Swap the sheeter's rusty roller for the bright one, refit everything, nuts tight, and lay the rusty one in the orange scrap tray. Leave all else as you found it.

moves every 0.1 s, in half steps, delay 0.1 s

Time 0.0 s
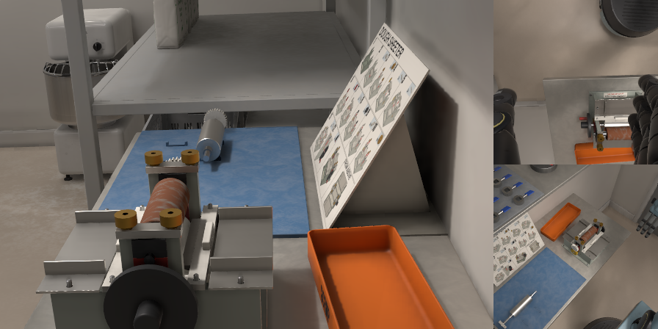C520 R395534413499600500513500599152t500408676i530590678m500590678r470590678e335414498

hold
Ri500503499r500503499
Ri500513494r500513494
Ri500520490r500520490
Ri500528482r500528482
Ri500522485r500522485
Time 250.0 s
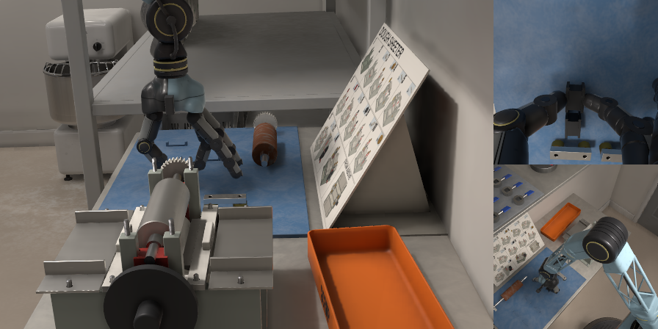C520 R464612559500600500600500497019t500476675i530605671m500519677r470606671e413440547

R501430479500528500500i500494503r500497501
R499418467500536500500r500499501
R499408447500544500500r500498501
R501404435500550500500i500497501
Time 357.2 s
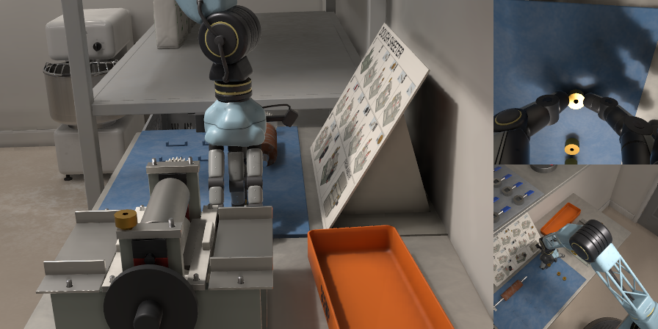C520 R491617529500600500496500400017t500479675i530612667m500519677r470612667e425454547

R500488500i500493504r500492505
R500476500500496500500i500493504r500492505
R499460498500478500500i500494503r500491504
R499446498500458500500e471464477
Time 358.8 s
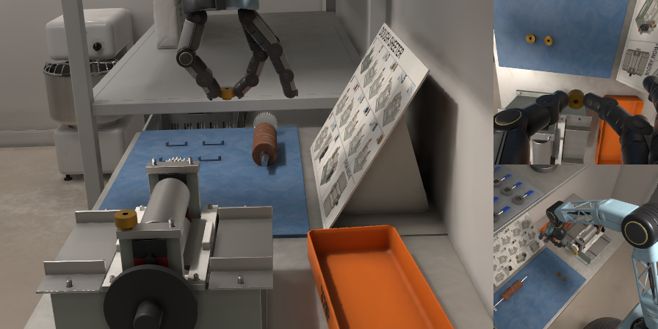C520 R488564513501600500600499509017t500479675i530595676m500519677r470595676e394428522

R484494410498424501500
R483498411498424501500
R483500411500424500500
R484500410500426500500
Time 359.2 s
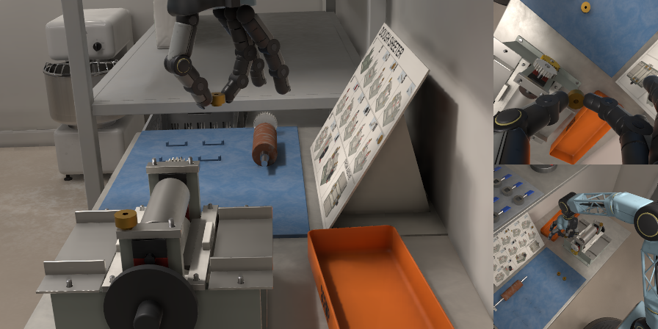C520 R485562494500600500579500561017t500479675i530595676m500519677r470595676e389429509

R483500409498424501500
R483500409497422500500
R482500407499422498500e472522427
R482498407500422500500
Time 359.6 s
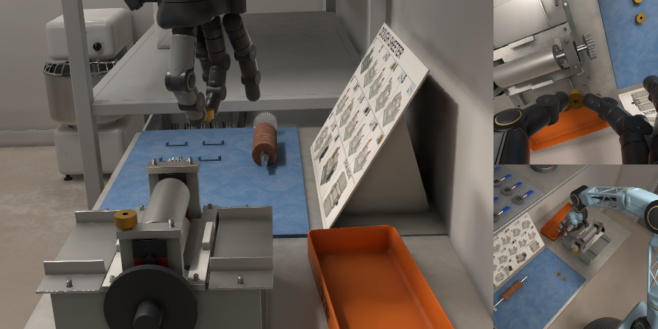C520 R482562475500600500534500594017t500479675i530595676m500519677r470595676e385432495

R482500407500422500500
R485500407499422498500
R482500407499422498500
R480500408498422501500
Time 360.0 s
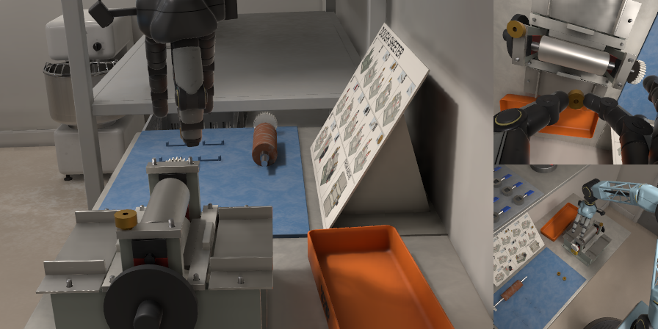C520 R479562456500600500477500597017t500479675i530595676m500519677r470595676e379438480

R484502413497424500500
R485506420499430498500
R487512433499442498500
R491516451500456500500
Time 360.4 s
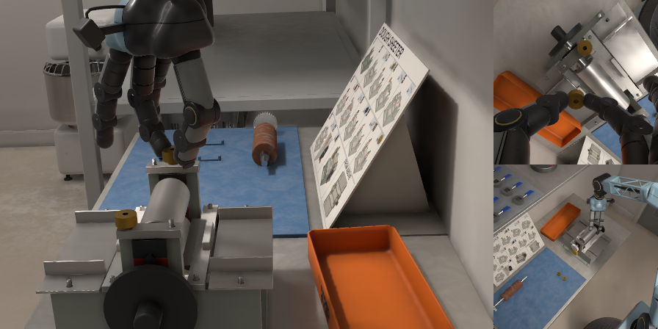C520 R475562437500600500429500571017t500479675i530595676m500519677r470595676e374445467

R498518476500470500500
R498516491497482500500
hold
hold
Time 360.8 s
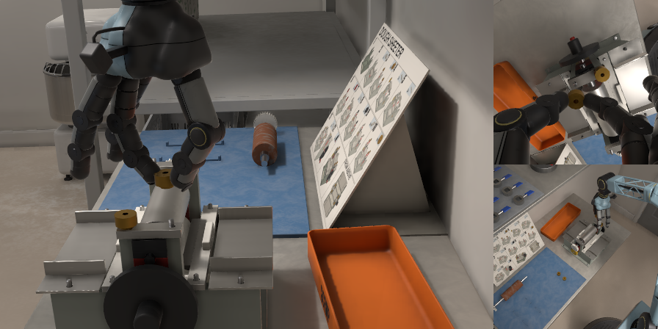C520 R474566430500600500414500551017t500479675i530595676m500519677r470595676e373450462

R500498500500500500500
hold
hold
hold
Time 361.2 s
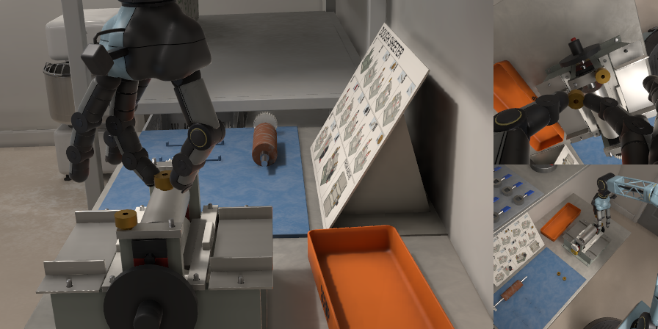C520 R474566430500600500414500550017t500479675i530595676m500519677r470595676e373450462

hold
R500500503
R500502503
hold
R500500500
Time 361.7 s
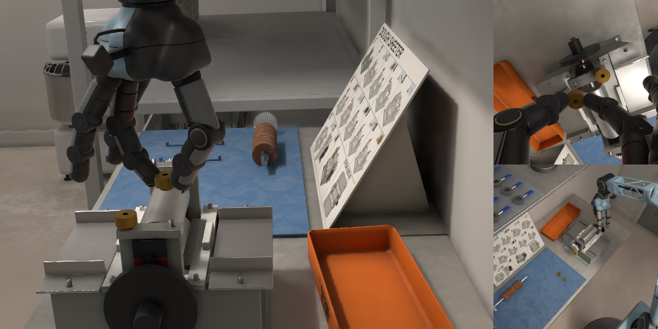C520 R474566430500600499414500550017t500479675i530595676m500519677r470595676e373450462

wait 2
R500506500
R502516499
R502526499
R502534499
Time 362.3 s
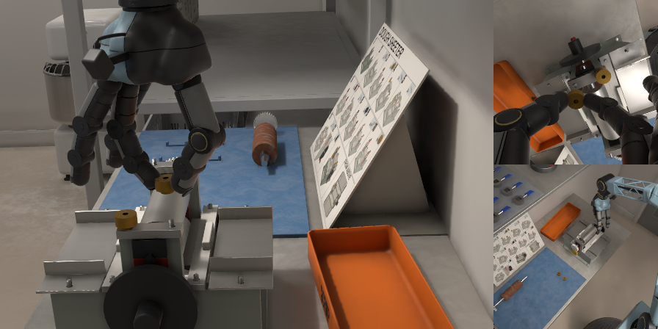C520 R474568430500600500414500550017t500479675i530595676m500519677r470595676e373451461

R500532497
R500520497
R500510500
R500506503
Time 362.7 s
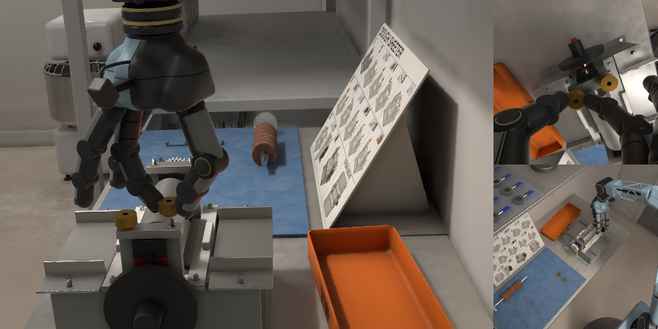C520 R475574430500600500414500550017t500479675i530595676m500519677r470595676e375453460

R500508500
R500508500
R500506500
hold
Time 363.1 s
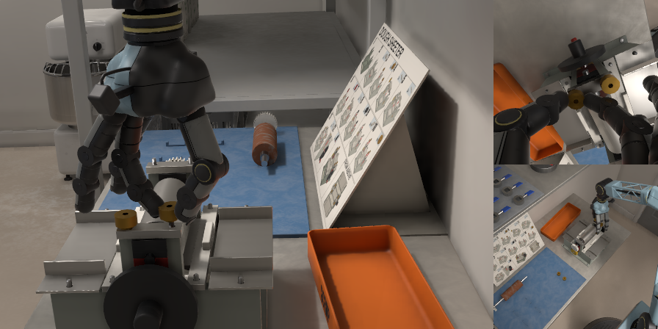C520 R475575430500600499414500550017t500479675i530595676m500519677r470595676e375454460

hold
R498504501502538499500
R498504501502576499500
R500504503501592502500
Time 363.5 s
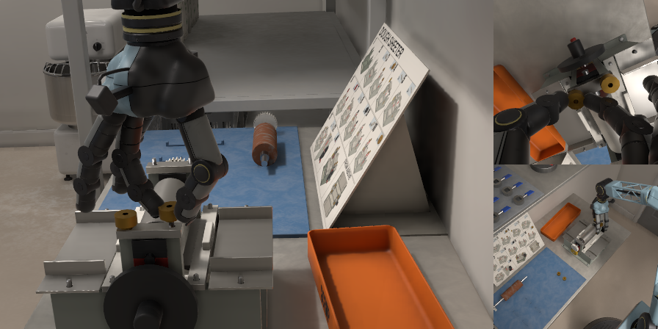C520 R474576430500600500419500558017t500479675i530595676m500519677r470595676e376453460

R500500500501594502500
R498498501500594500500e518484526
R498498501500596500500
R498496501500598500500
